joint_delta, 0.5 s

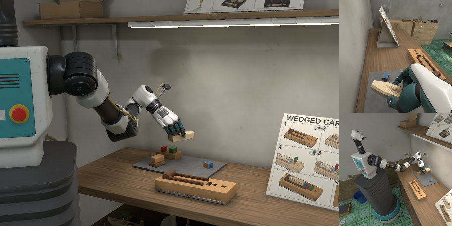R joints 43 22 54 -30 -112 146, 463 -568 941, 17 -48 -86, -94 -33 0, 16, tips 15 25 124, 15 67 125, 7 44 63, -10 42 56, -22 41 51. Torso joints 363. Base. Camera -1114 -220 1374, 96 -18 -21, -19 -98 -2

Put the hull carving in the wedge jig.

R493504511505497499485t501511497i502489497m500500500r500500500l501499500 B488493494
